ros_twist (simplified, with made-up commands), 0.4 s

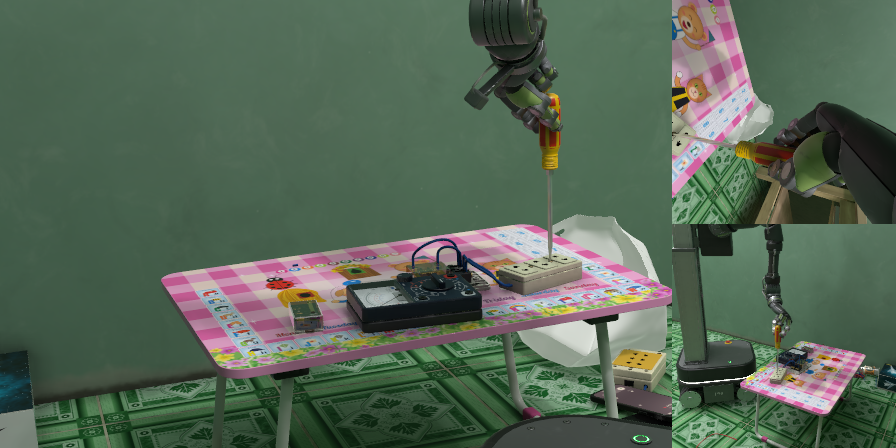R 270 -464 511, -47 -48 -74, 71 -70 0, 19, tips 16 35 112, 27 69 114, 7 70 114, -12 47 55, -26 42 54. Camera -175 918 766, 47 -85 -26, -88 -47 -5

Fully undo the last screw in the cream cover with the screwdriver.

twist: {linear: {x: -0.010, y: 0.001, z: -0.002}, angular: {x: 0.02, y: 0.01, z: 1.51}}
gripper: {position: 0.004}
thumb: {thumb_x: 0.000, thumb_y: 0.000, thumb_z: 0.000}
index: {index_x: 0.000, index_y: 0.000, index_z: 0.000}
middle: {middle_x: 0.000, middle_y: 0.000, middle_z: 0.000}
ring: {ring_x: 0.000, ring_y: 0.000, ring_z: 0.000}
little: {little_x: 0.000, little_y: 0.000, little_z: 0.000}
